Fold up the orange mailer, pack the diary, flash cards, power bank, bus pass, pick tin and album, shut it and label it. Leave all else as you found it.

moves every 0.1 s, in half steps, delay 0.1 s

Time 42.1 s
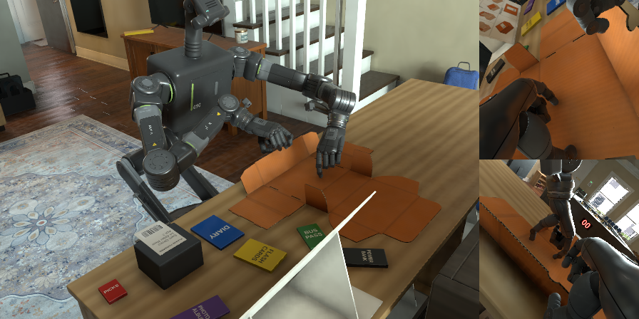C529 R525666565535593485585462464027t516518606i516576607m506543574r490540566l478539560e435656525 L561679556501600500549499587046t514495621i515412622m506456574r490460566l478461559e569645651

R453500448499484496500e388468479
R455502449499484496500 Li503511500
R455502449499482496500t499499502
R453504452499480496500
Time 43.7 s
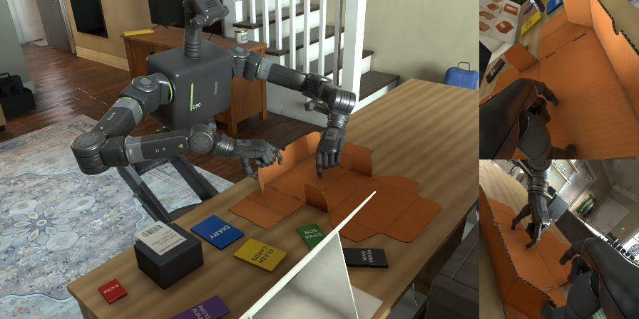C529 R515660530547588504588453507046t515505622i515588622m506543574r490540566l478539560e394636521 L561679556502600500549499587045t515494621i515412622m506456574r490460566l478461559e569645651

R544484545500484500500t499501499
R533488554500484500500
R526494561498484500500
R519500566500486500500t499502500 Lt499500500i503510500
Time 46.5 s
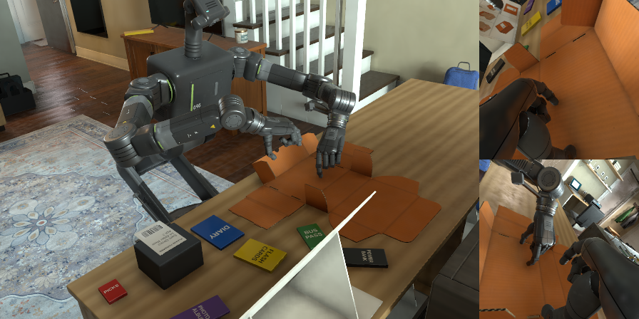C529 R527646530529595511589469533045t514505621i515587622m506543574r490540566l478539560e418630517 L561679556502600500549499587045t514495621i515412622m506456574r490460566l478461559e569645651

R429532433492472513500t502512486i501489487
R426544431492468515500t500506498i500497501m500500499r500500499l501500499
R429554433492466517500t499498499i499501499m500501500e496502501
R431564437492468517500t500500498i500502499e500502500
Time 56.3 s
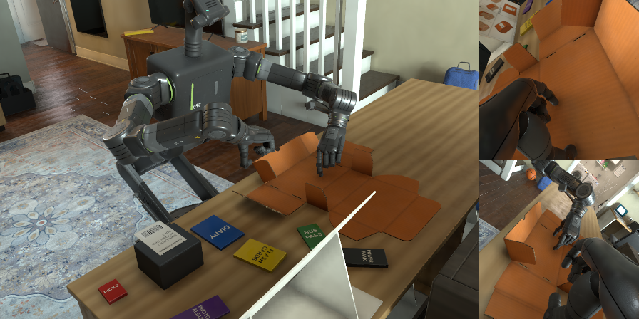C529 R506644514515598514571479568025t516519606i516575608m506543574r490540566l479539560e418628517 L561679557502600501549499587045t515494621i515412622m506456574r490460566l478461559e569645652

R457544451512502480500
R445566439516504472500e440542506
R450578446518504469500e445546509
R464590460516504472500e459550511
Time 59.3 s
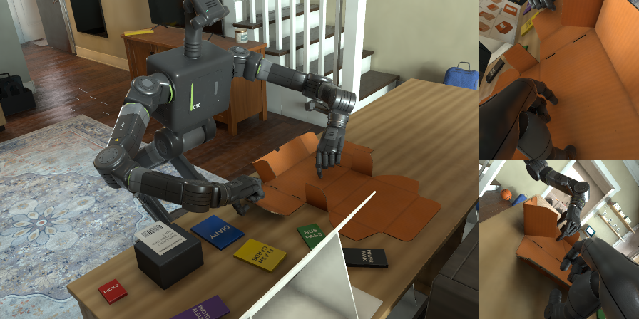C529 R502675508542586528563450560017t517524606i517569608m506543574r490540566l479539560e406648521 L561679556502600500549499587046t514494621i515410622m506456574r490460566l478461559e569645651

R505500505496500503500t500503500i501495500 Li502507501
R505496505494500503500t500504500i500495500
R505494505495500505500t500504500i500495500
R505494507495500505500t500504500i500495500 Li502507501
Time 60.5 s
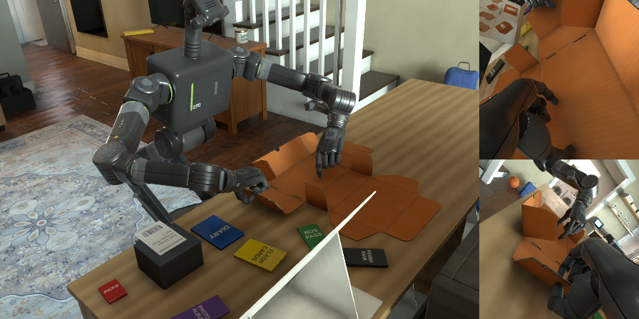C529 R505671511536592518566461564000t518534605i519551606m506543573r490540565l479539559e407644520 L561679556502600500549499587046t514494621i515411622m506456574r490460566l478461559e569645651

R514490514478500519500t501513494i502488493m500500497r500500497l501501497 Li502509501
R514490516476500519500t501514493m500500497
R517488518476502519500i502487492m500500497r499500497l500500498
R517488518476502519500m500500497r499500497l500500498 Li502510500
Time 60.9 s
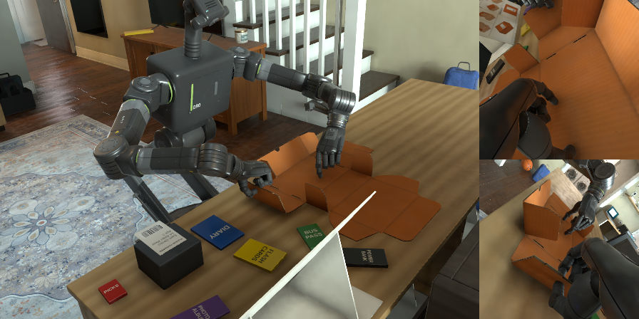C529 R507669513525597505570479568000t518536605i520550607m506544570r491540561l479540555e409639518 L561679556502600500549499587046t514494621i515411622m506456574r490460566l478461559e569645651

R519488520476500519500t502515492m500500497l500500498
R519486520474500518500m500500497r500501497l500501498
R521482521474500518500
R521480523474500516500e538462497
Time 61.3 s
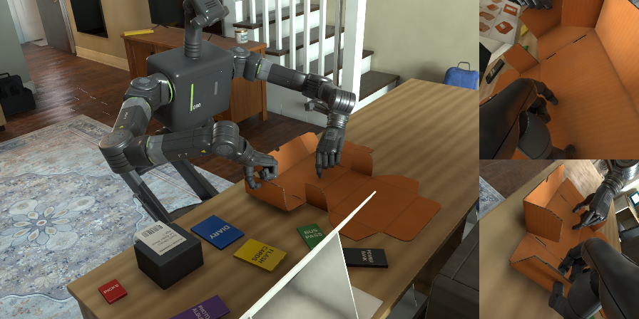C529 R509667515512599488572500570000t518535606i520549607m506546569r490540558l479540553e415633517 L561679556502600500549499587045t514494621i515412622m506456574r490460566l478461559e569645651

R523478523476500515500m500500497r500501499l500501498
R521478523479500511500 Li503510501
R523478523481498509500
R523478523483498508500m500499498r500502499
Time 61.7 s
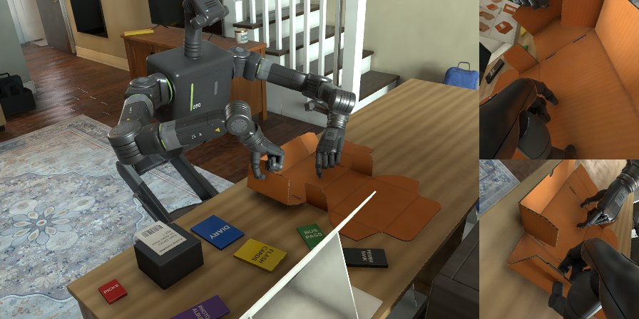C529 R513662519501595470571520568000t518535606i520549607m506547566r490542556l478542551e424626517 L561679556502600500549499587045t514494621i515412622m506456574r490460566l478461559e569645651

R524480525485498508500 Lt501500500
R524480525487500508500 Li503510502
R523482523491500507500m500499499
R523484523493500505500 Li502510502
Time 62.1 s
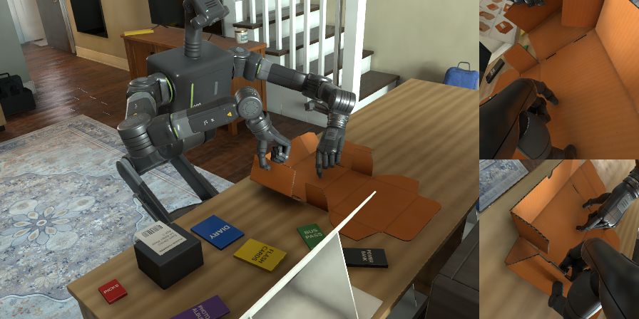C529 R517657523496592461569531566000t518535606i520549607m506547564r490543556l478542550e431622518 L561679556502600500549499587045t514495621i515412622m506456574r490460566l478461559e569645651

R523486523495500505500
R523486523497500504500m500499499
R519490520497500504500
R512494513 Lt499500500
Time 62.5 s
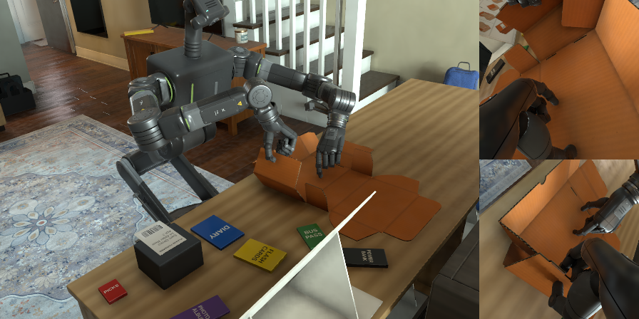C529 R521654527493590458567536565000t518535606i520549607m506546563r490543556l478542550e437619519 L561679556502600500549499587045t515495621i515412623m506456574r490460566l478461559e569645651

Li502510500
hold
hold
R486506486517500490500t501508496i501494496
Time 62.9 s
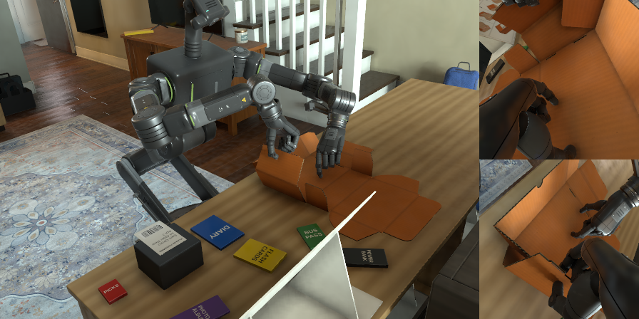C529 R522653528492590457567537564000t518535606i520549607m506545563r490543556l478542550e438619520 L561679556502600500549499587045t514495621i515412622m506456574r490460566l478461559e569645651

R472510469532502480500t500499500i500499500e433528485
R458512455543502472500i500501500
R455510453545502472500t500498500i500502500
R458508455542502480500t500498500i500502500
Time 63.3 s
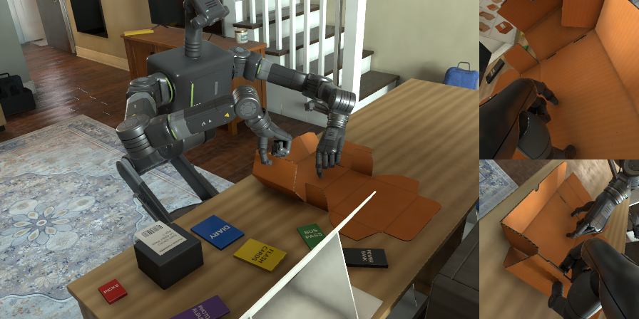C529 R515655521507598481572508569000t518534606i520551608m506545563r490543556l478542550e423626517 L561679556502600500549499587045t514495621i515412622m506456574r490460566l478461559e569645651

R460502459539500487500t500497500i500503500
R463486465537498491500t500493500i499512500m500499504r500498504l500499503
R466468472535498493500t499489500i498517500m500498507
R478448483526498497500t497486501i497519500m500498508r500498507l501498506
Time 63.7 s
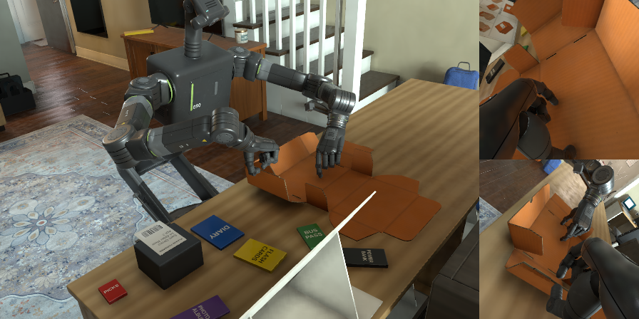C529 R509653515515599504571487569008t518528606i519558608m506544565r490542558l478541552e417631517 L561679556502600500549499587045t514495621i515412622m506456574r490460566l478461559e569645651

R489444493516498500500t497489501i497514500m500500506r500500504l500499503
R496458501t498495500m500500504r500500504 Lt501500500
R498484502502500502500t501500499i500503500m500501503l500500502
R500500502t501502499m500500502r500500502
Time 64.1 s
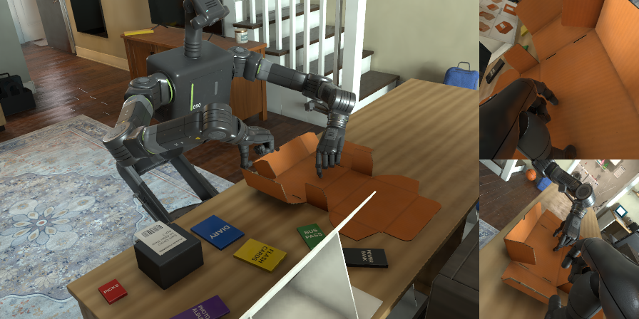C529 R506644514516598514570479568028t515517607i516575608m506543573r490541563l478540556e418629517 L561679556502600500549499587046t514495621i515412622m506456574r490460566l478461559e569645651

Rr500500502
Rl500500502 Li503510501
Rr500499501 Li503510502
Rl501500501
Rl501499501
hold
R503502504
Re500490500
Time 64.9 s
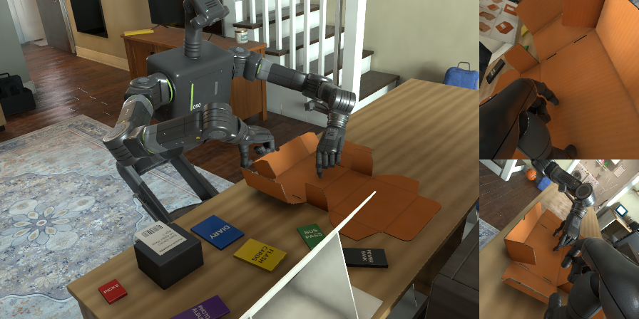C529 R506644514515598514571479568026t516518606i517575608m506543574r490540566l479539560e418629517 L561679556502600500549499587045t515495621i515412623m506456574r490460566l478461559e569645651

Lt499500500
Li502509500
Rt500500501i499501502m500500501
Rt501496508i499507510m500501511r499500503l500500501
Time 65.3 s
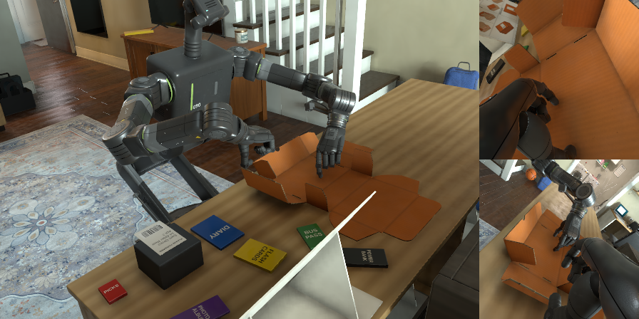C529 R507644514515598514571479568026t516518606i516576608m506543574r490540566l479539560e418628517 L561679556502600500549499587046t514495621i515412622m506456574r490460566l478461559e569645651

Rt501486516i501518517m499511532r499502527l501498514
Rt498476515i503524513m498539546r497527551l499510538
Rt499475508i504518506m498559537r497556550l493542546
Rt501484502i504511500m499551518r498556528l491562528
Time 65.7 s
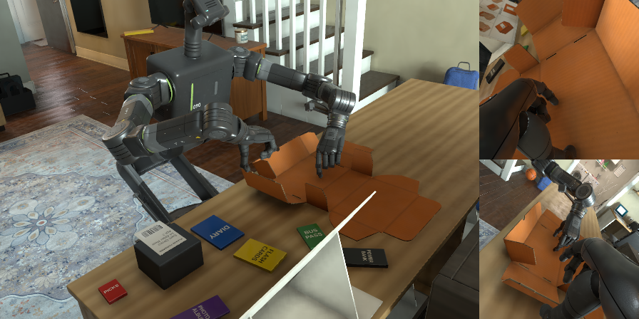C529 R507644514515598514571479568079t515496624i518601625m504578623r487564617l478549599e418628517 L561679556502600500549499587046t514495621i515412622m506456574r490460566l478461559e569645651

Rt500494500m500526503r500536505l495551505
Rt499497499m500509499r501517498l499527493
Rr500511498l501510495
R520498512498502502500t499506501i500495501m500495500r500496499l500494503 L505514509508502499500
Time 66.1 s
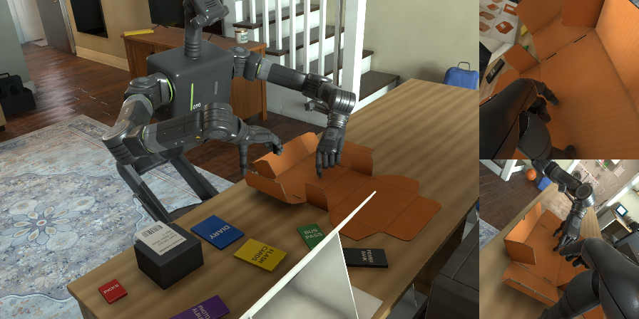C529 R507644514515598514571479568096t515488623i521606624m504606625r488604622l472602603e418628517 L561679556502600500549499587046t514495621i515412622m506456574r490460566l478461559e569645651

R556492529495508507500t500512501i500489501m500489500r500489500l500494503 L511488507502502502500
R589490549491514511500t500516501i500488501m500488500r500489500 L518454512495498505500
R603492565488516514500t500513500i500489500m500488500r500489500l501494502 L521420519487490506500i500501500e518470530
R603506575487516512500t500503500i500498500m500498500r500496500l500497501e587470515 L518408542483480506500i498493500e526470559
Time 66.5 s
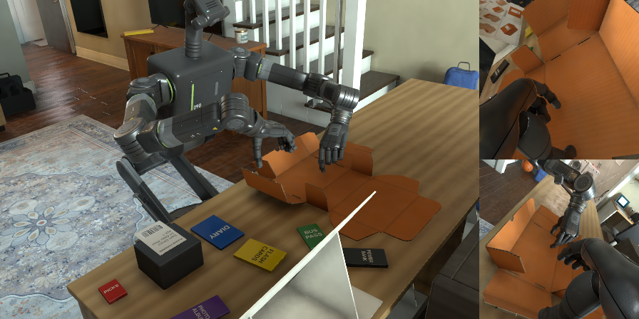C529 R522643521509599509577488563073t515504624i521592626m504593625r487592622l473592608e430624518 L564671558498600496547504588042t514495621i517420623m506456574r490460566l478461559e570643654

R593528578489512511500t500508500i500495500m500496500r500494500l500496501e581480519 L522414572483472506500i498492499
R576556571491510509500t500504500i500499500r500498500l499500500 L521434598481468509500
R556580555491510509500i500496500m500495500r500497500l499500500 L513456615475464509500
R531598532493508507500i500496500m500495500l499502499 L496480622471462508500i500499500
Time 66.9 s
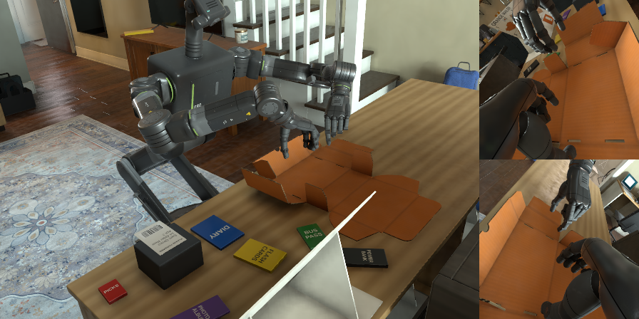C529 R536649534503600502581497558065t515509624i521589626m504589625r488587622l473586610e441622520 L567657571496599484530517594045t514495621i515413622m506456574r490460566l478461559e574640670

R512604515t500510500i500495500m500498500 L476492624467462506500
R498598502t500499500i500499500m500498500l499504499e496542501 L454506607469466506500
R496590497i500499500l499503499e494538501 L438524581472470504500
R496574497l500499500e496530503 L436542549480476503500
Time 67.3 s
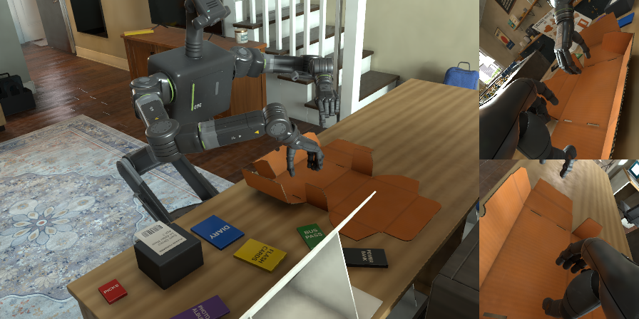C529 R539668537500600500583500556058t515513624i521585626m504586625r488586622l473586610e444630521 L562656593499592462505538592046t514495621i515412622m506456574r490460566l478461559e570641706

R498556498t500498500l500500499e498522502 L443556526486482502500t501500500
R498538498 L459548511490490501500
R498530500 L478530503
R498522500 L492510501500498500500
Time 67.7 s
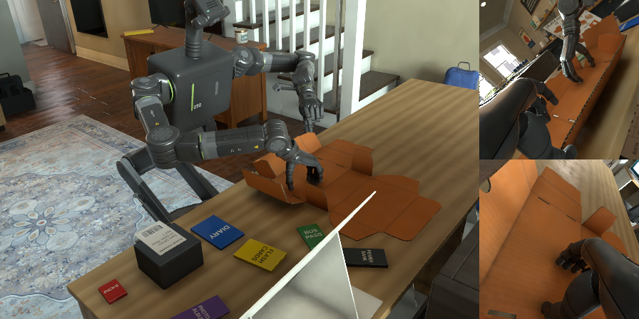C529 R539678536500600500583500556061t515509624i521584626m504585625r488586622l473586609e443635522 L553664598503588453494547588046t514495621i515412622m506456574r490460566l478461559e564641719

Ri500501500
hold
Ri500502500 L502502498500500500500
hold
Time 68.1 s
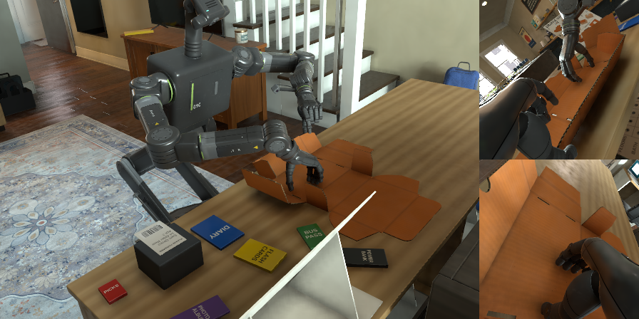C529 R539678536501600500583499556061t515508624i521583625m504584625r488586622l472587609e443636522 L552665598503588453494547588046t515495621i515412622m506456574r490460566l478461559e564641719

Rm499502500
Ri500503500
hold
Rt500502500 L498502498
Ri500504500m500501501
hold
L500502498
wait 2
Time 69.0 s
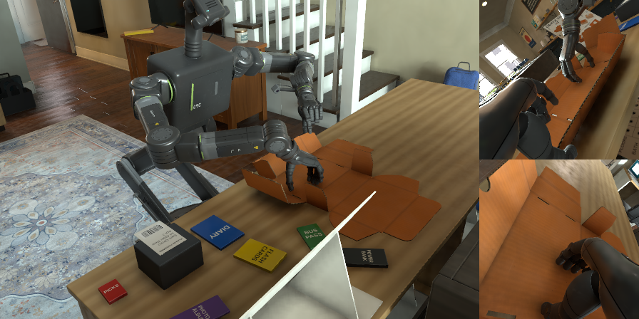C529 R539678536501600500583499556062t515508624i521586625m504585625r488586622l472587609e443636522 L553665598503588453494547588046t515495621i515412622m506456574r490460566l478461559e564642719

Ri501502500m500502501 L507516495
L519524489
Rt499503501 L532508482500502500500
L541480472500504500500
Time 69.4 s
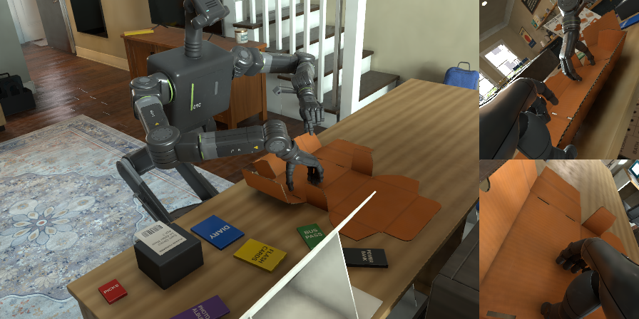C529 R539678536501600500583499556063t515508624i521587625m504585625r488586622l472587609e443636522 L554667597503588453494547588046t515495621i515412622m506456574r490460566l478461559e564643718

Ri500500501m500502501 L541466458500510500500
Ri499498500 L534468449500514500500t498499500
Rt500504500i499497500m500500501 L515472444500518500500
Rt500510499i499494500m500498500 L498470440500518500500
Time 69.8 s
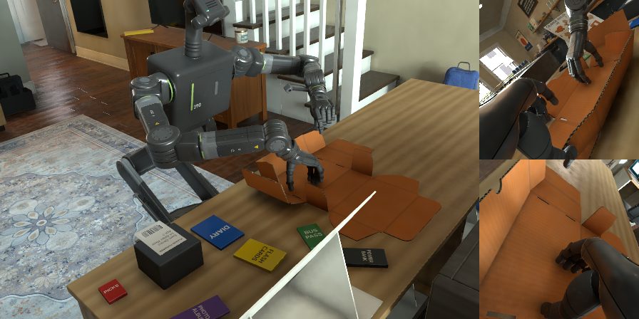C529 R539678536501600499583500556063t515508625i522587626m504584625r488586622l472587609e443636522 L562662590500588453499547588046t515496621i515412622m506456574r490460566l478461559e567643710

Rt501518498i500491499m500496499 L478474442500518498500t498498500
Rt501519498 L463478448500518498500e518502435
Rt500515499i500492500m500497500 L448486458500518500500e513500446
Rt500508500i500497501m500501501 L439494468500516500500
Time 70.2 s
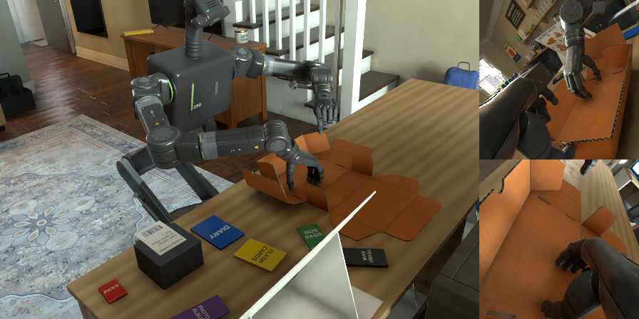C529 R539678536500600499583500556055t516512624i521582625m504581624r488586622l472587609e443636522 L559657579495588454511547588045t512495621i515412622m506456574r490460566l478461559e571645697

Rt500503500i500500501 L435504478500516500500t501498500
Rt500499500m500502500 L431512483500516500500t502497499
Rt500498500i500503500m500502500 L434520489500514500500
Rt500497500m500502500 L435530495498514500500
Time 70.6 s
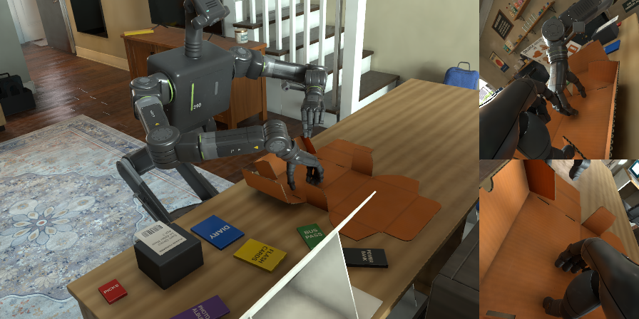C529 R539678536501600500583499556051t515515624i521579625m504582625r488586622l472587609e443636522 L545657573489589455522546586043t511493621i515412622m506456574r490460566l478461559e572648688

Rt500497500i500504500m500502500 L444538503500514500500t500498500
Rt500496500 L450540507500514500500t499498500
L471528506t499498499
Rt500495501 L490512501
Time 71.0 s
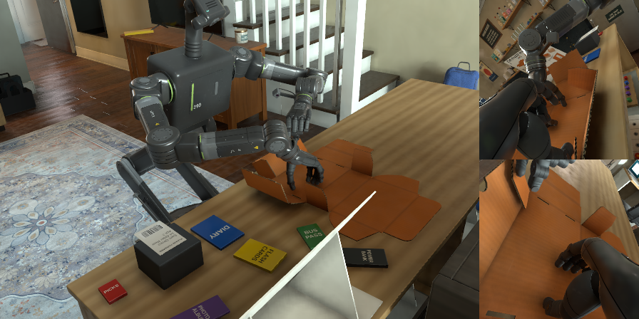C529 R539678536501600500583499556052t515515624i521580625m504583625r488586622l472587609e443636522 L535663573485589456529547584041t511490620i515412622m506456574r490460566l478461559e571651687

L516488496500494502500
Ri500505501 L537470493500488502500
Ri500504500 L558462496500484500500
L569464503500484500500
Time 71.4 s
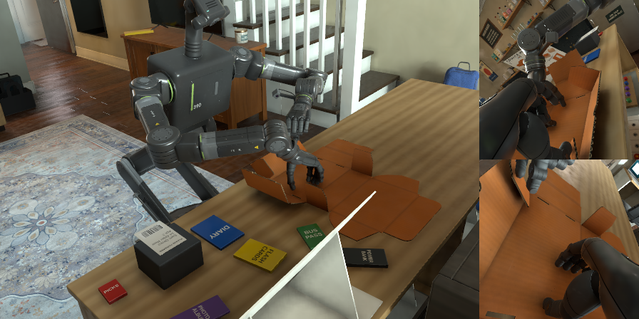C529 R539678536501600500583500556053t515514624i521580625m504584625r488586622l472587609e443636522 L537662573485588455527547584040t510489619i515412622m506456574r490460566l478461559e571651687

L569470515502486500500t504504501
L565470522504490497500t504505502
L562460512514500496500
L564452494521510493500
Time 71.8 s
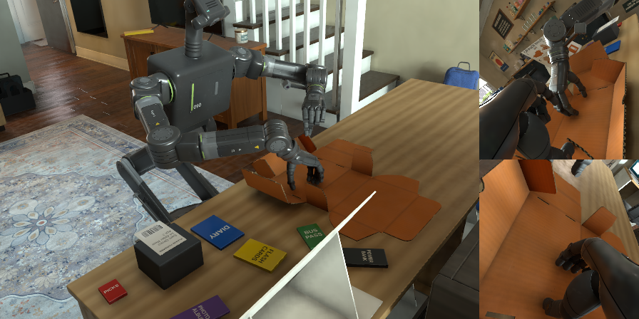C529 R539678536500600500583500556054t515514624i521582625m504584625r488586622l472587609e444636522 L551655575490589455519546587043t514492620i515412622m506456574r490460566l478461559e572646691

L563456471523516493500
L559470462520516495500e512462422
L538486471
hold
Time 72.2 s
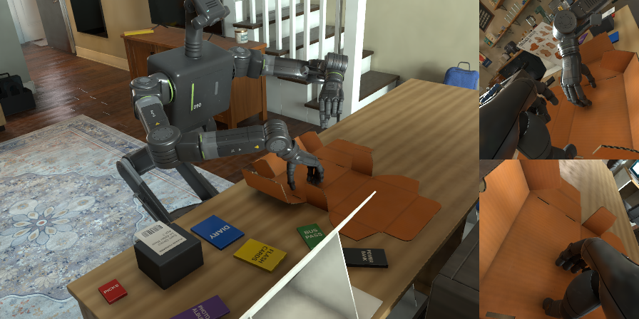C529 R539678536500600499583500556054t515514624i521582625m504584625r488586622l472587609e444636522 L563647572490595469528533590045t515494621i515412622m506456574r490460566l478461559e575639680

L500502500502500498500
hold
hold
hold
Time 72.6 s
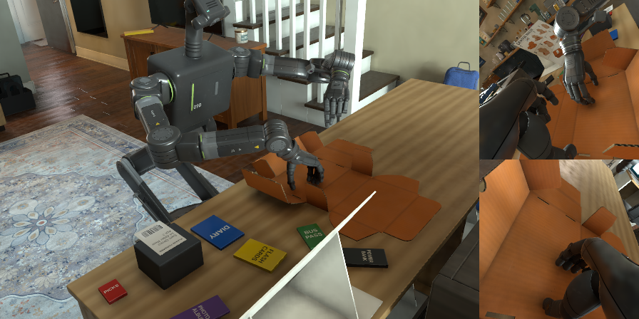C529 R539678536500600499583500556054t515514624i521582625m504584625r488586622l472587609e443636522 L566646571490595471530530591045t515494621i515412622m506456574r490460566l478461559e575637677

L526512531504510497500t501497495i500506491
L555522561511522494500t502489486i501511486
L574538583515532492500t501488487i501510489
L574552585517536492500t499494498i500503501m500500499r500500499l501500499
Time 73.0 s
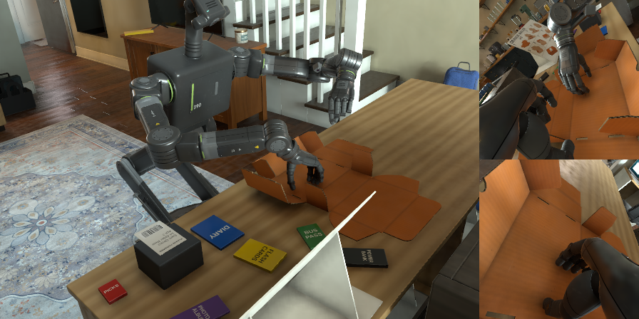C529 R539678536500600499583500556054t515514624i521583625m504584625r488586622l472587609e444636522 L572649579490597476539526589032t516486612i516422611m506456574r490460566l478461559e575638680

L572568583517536492500t499502499i500499498m500500501l501500500
L567578578515534492500t500500497i500501497m500500501
R494524499 L557592567513528492500i500501495m500500501e497510508
R494526499 L545596553509520495500i500502499e495514509
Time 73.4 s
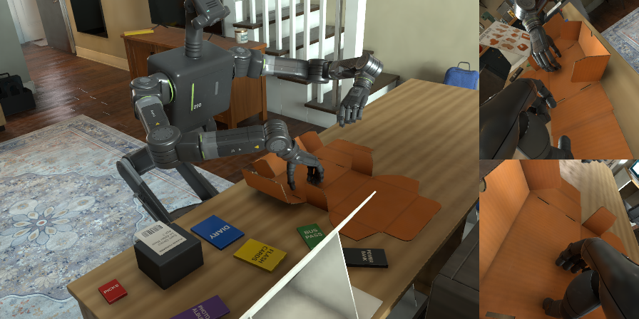C529 R539678536500600499583500556054t515514624i521583625m504584625r488586622l472587609e443636522 L587662595492599488560515579028t516483608i516424608m506456574r490460566l479461559e575640683

L527588533506512497500t501495499i501505499m500500499e495518505
L510572513502508498500t501489498i502510497m500500497r500500497l500500497
L500554500502504498500t501500500i500499500m500501500r500500501l500500501
L497542496t500503500m500500501r500500501l500500501
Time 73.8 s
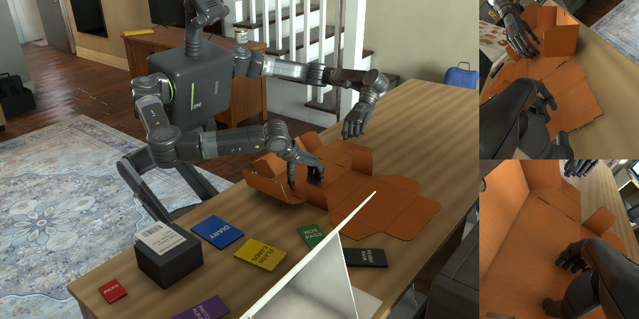C529 R539678536500600499583500556054t515514624i521582625m504584625r488586622l472587609e443636522 L592679602493599492567511574017t517476606i517431606m506456573r490460564l479461558e574644685

L493528493
L489516489498500500500
L486504486496500503500
L486502486495500505500
